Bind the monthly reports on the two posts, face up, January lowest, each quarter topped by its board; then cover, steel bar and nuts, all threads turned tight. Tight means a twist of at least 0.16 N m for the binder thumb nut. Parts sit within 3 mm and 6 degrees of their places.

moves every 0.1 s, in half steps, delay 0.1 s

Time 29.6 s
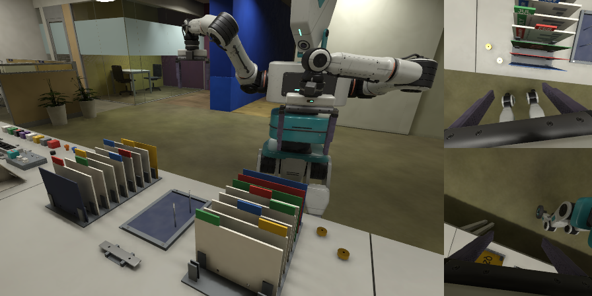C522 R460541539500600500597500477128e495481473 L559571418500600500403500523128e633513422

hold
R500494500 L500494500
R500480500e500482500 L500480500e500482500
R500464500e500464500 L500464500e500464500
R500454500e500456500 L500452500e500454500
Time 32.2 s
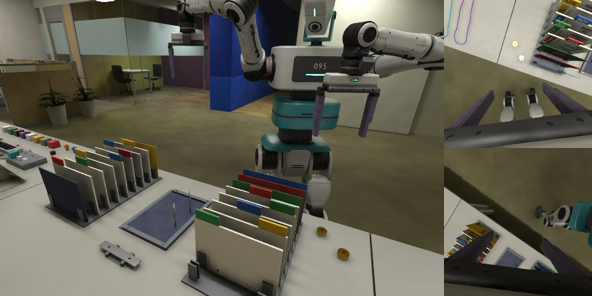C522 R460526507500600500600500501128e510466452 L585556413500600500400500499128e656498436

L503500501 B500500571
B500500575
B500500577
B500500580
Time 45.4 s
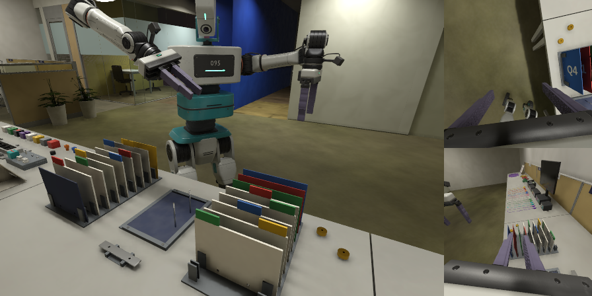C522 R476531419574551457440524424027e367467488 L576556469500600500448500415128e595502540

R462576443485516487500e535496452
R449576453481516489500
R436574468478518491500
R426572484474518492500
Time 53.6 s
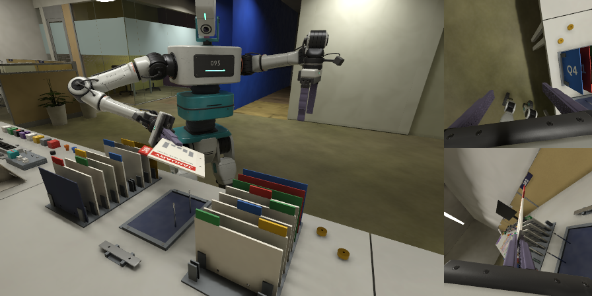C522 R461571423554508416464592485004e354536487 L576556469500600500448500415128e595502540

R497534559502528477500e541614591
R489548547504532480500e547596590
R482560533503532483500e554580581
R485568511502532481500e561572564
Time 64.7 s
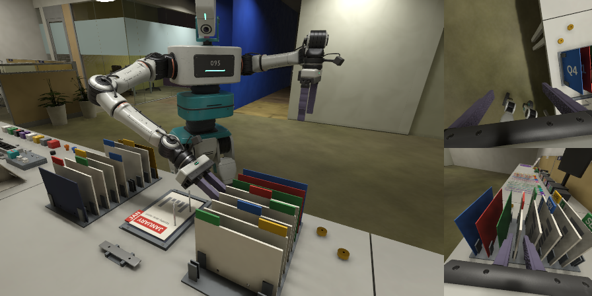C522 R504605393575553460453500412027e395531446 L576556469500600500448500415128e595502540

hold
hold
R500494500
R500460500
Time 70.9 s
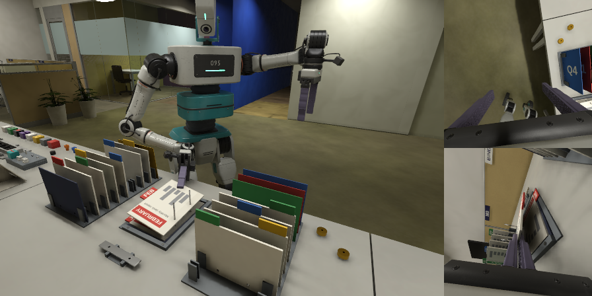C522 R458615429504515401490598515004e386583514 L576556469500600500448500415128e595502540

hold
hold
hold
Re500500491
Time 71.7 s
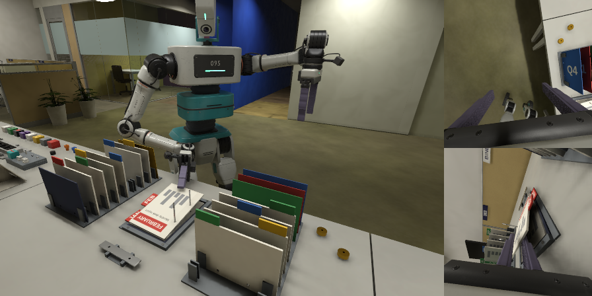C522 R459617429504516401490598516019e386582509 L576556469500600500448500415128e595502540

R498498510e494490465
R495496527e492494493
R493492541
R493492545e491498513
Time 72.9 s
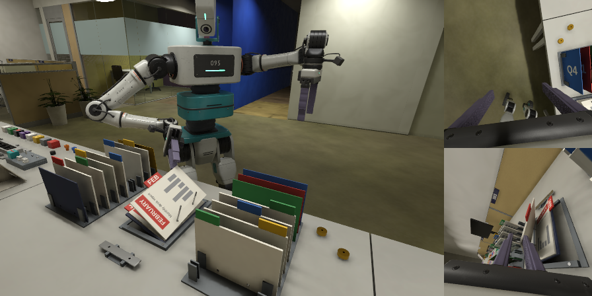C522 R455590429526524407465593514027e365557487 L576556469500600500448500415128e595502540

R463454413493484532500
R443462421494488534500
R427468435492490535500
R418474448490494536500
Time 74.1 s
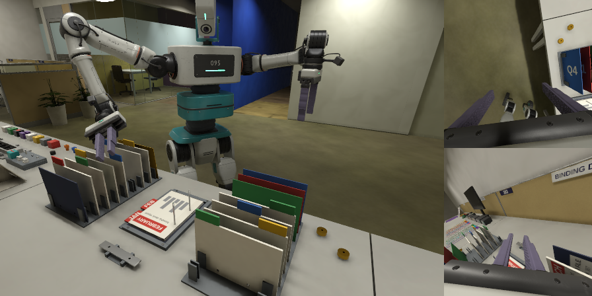C522 R406572407537531412413544479027e363480481 L576556469500600500448500415128e595502540

R404496537495470522500
R405496538496468520500e513492490
R406498540498468519500
R406498540498468519500
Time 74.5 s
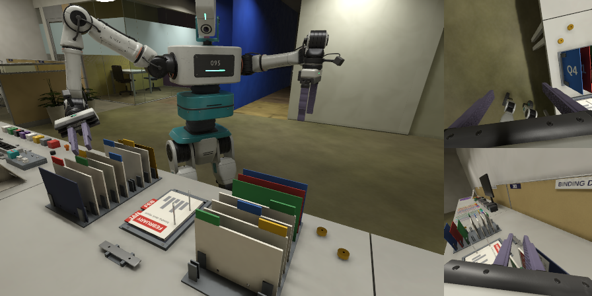C522 R385571415550535421414528458027e366475480 L576556469500600500448500415128e595502540

R405500538498468519500
R404504539498466519500
R404514541498468519500
R404526541498470519500
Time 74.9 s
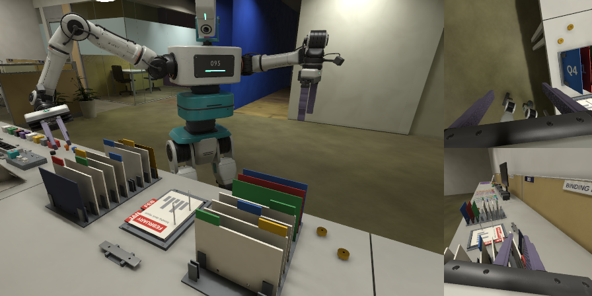C522 R364571424563542435424516436027e364482478 L576556469500600500448500415128e595502540

R418544537498468519500
R440568528496468520500
R471590514494470516500
R503600496492474511500
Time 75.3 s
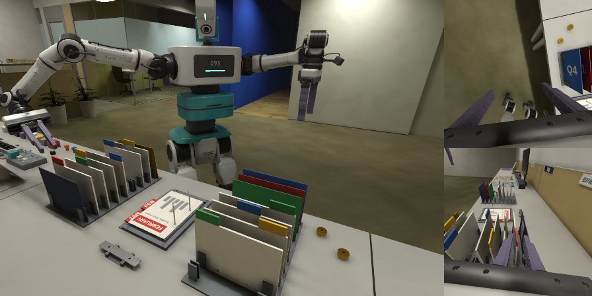C522 R346581432571551452441506419027e357500478 L576556469500600500448500415128e595502540

R515580489494482505500
R508538489
hold
hold
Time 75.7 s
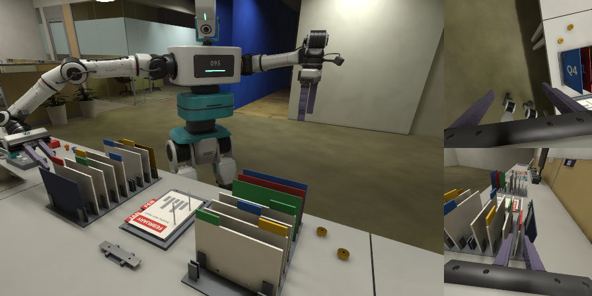C522 R347596431575553460453500412027e354517480 L576556469500600500448500415128e595502540

hold
hold
R511518495
R522536490
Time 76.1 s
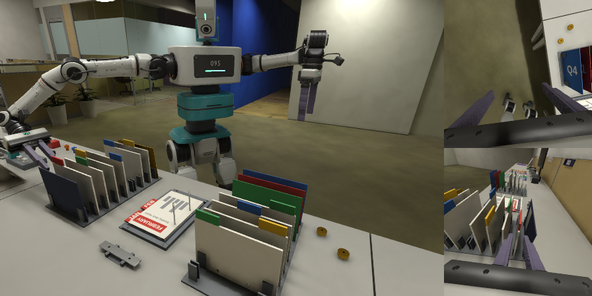C522 R347596431575553460453500412027e354517480 L576556469500600500448500415128e595502540

R526544485
R524538486
R514524493
hold
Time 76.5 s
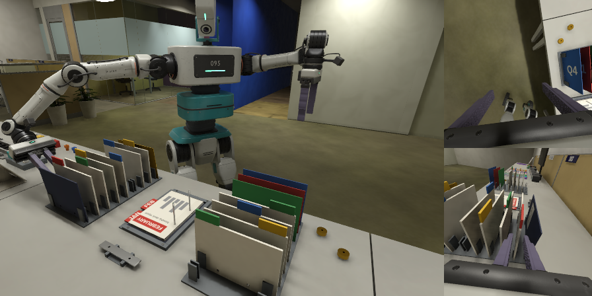C522 R352604429575553460453500412027e354521480 L576556469500600500448500415128e595502540

R499500498
R500500500498498501473
R500500500
R500500500500500500500
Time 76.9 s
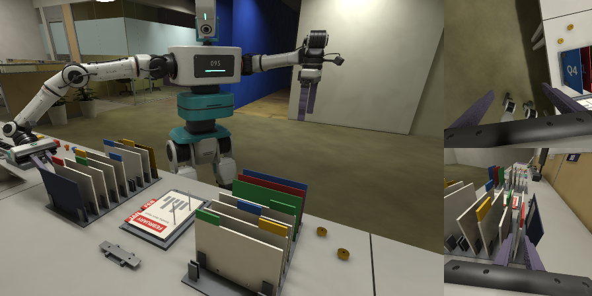C522 R353605428575553460453499412027e355522480 L576556469500600500448500415128e595502540

hold
hold
hold
R499494498
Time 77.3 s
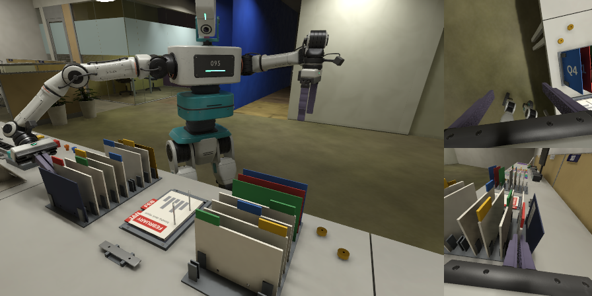C522 R353605428575553460453500412004e355522480 L576556469500600500448500415128e595502540

R500462500
R502424499
R514404491495500494500
R530402484493502486500
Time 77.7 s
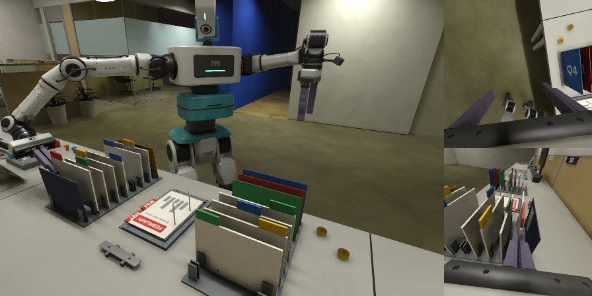C522 R353598428575553460453500412004e355513479 L576556469500600500448500415128e595502540

R548410475493508481500
R562416468497516479500
R575424462499524480500
R580434458503530483500
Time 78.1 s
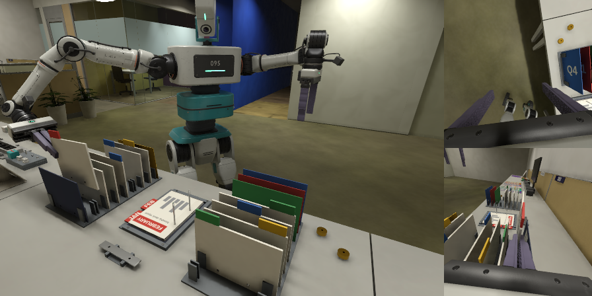C522 R363578423577543453447502415004e358495478 L576556469500600500448500415128e595502540

R581448452507532486500
R582458448509532487500e526430521
R585468446511532486500e524442522
R588474447512532488500e524454517
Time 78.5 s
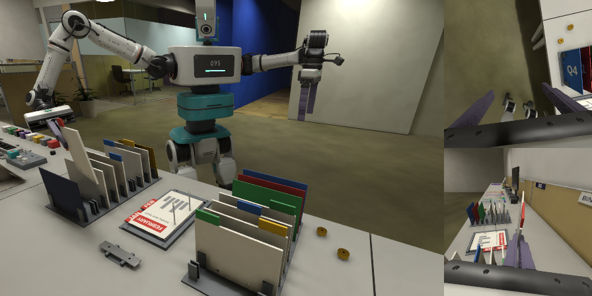C522 R380566413567538437428512431004e364477482 L576556469500600500448500415128e595502540

R590484451514532487500e519466513
R593490454515530484500
R595498457516528482500
R597504463516524477500
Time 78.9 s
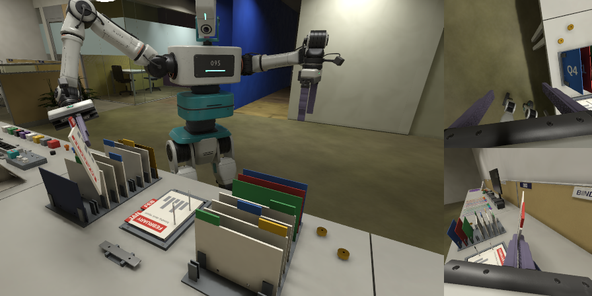C522 R400562402554540426416526453004e368468485 L576556469500600500448500415128e595502540

R602508467516518473500e485534478
R603514471514516469500e487548464
R603520475511514466500e485566454
R603522484508514465500e481584451
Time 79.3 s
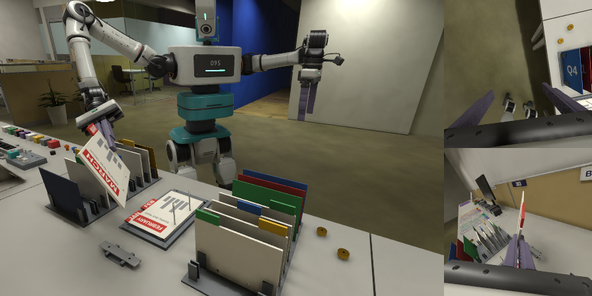C522 R422564395549540423416546471004e366474481 L576556469500600500448500415128e595502540

R599522499504514463500e479604455
R593524513501514464500
R574520529499514465500
R557514541499514465500
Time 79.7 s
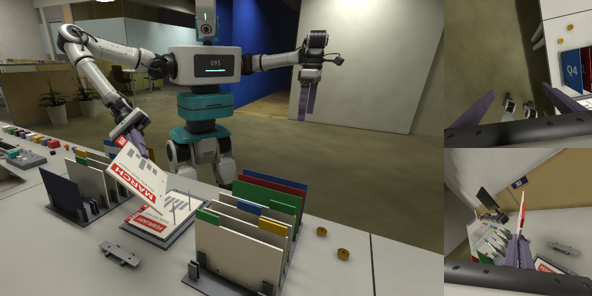C522 R444570395550531419429568482004e362496472 L576556469500600500448500415128e595502540

R547512557497514466500
R539512572497516466500
R531514585498518468500
R526514592498518468500
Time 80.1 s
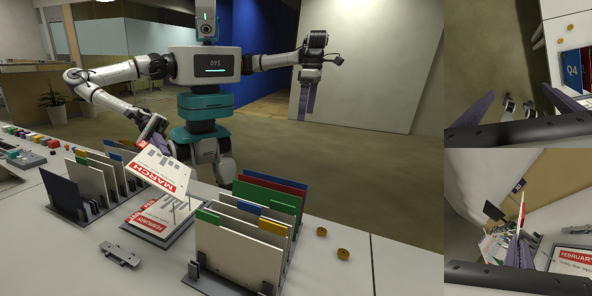C522 R455572407547518413447584489004e356532481 L576556469500600500448500415128e595502540

R514518591499520470500
R500526584500524471500
R492538568500526471500
R490552549499526474500
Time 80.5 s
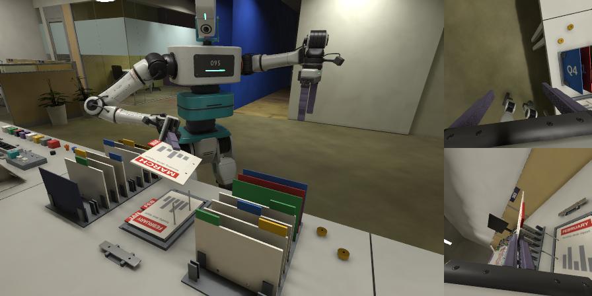C522 R458577427534508406466594496004e361559501 L576556469500600500448500415128e595502540

R496564524498528477500
R502572504500528476500e571568542
R505574487502522477500
R505572478503516479500
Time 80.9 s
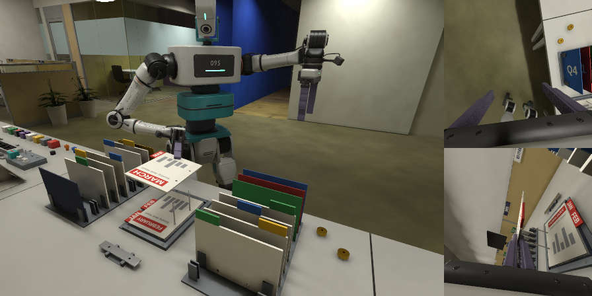C522 R457590433514502401485599500004e375576516 L576556469500600500448500415128e595502540

R502546481502508486500
R499518494
hold
hold
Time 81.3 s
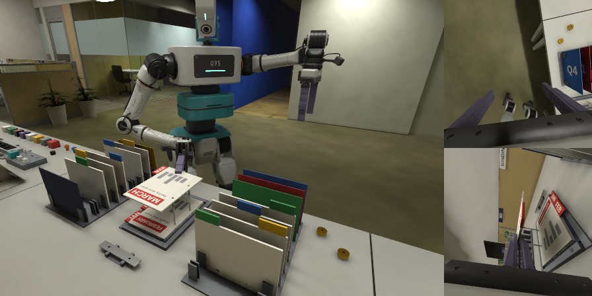C522 R457600430507503400496600502004e382581517 L576556469500600500448500415128e595502540

hold
R502504499498502501500
R504510498
R502512499
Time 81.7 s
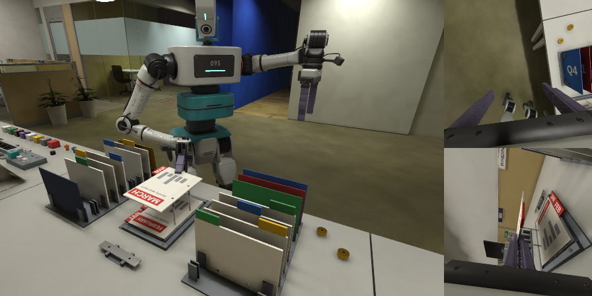C522 R457601430507503400495600502004e383581517 L576556469500600500448500415128e595502540

R500510500
R500508500
R500508500
R500510500
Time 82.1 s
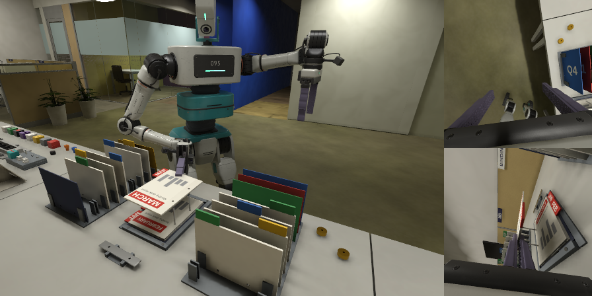C522 R457603430506502400495600502004e384582517 L576556469500600500448500415128e595502540

R500508500
hold
hold
R500500500
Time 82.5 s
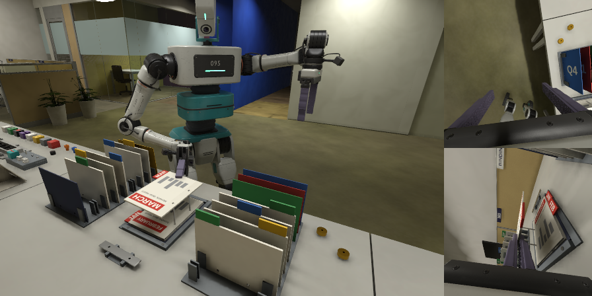C522 R457605430506502400495600502004e384582517 L576556469500600500448500415128e595502540

hold
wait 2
R502520499505500502500
R502542499512502503500
R501552497517502503500
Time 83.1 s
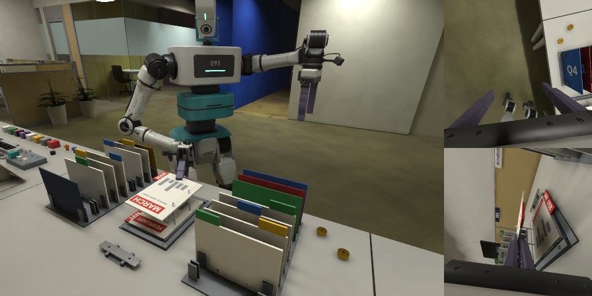C522 R458608430506506400494600505004e384582517 L576556469500600500448500415128e595502540

R502548499517502503515
R500530500510500502500
hold
hold
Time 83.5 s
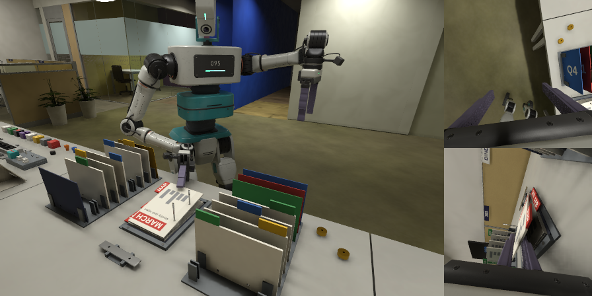C522 R458616429505515401493599515019e386583518 L576556469500600500448500415128e595502540

Re498498492
Re494496469
Re490492447
Re492490437
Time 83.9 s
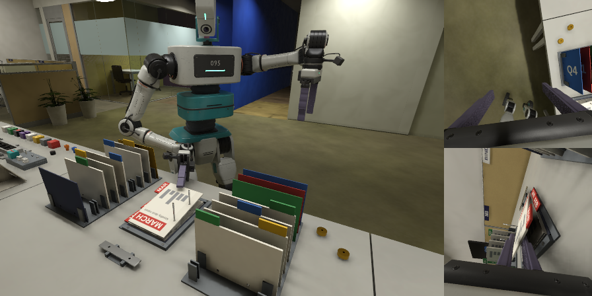C522 R458616429505515401493599515019e385583515 L576556469500600500448500415128e595502540

Re494488436
Re499486436
Re502486439
Re505486445
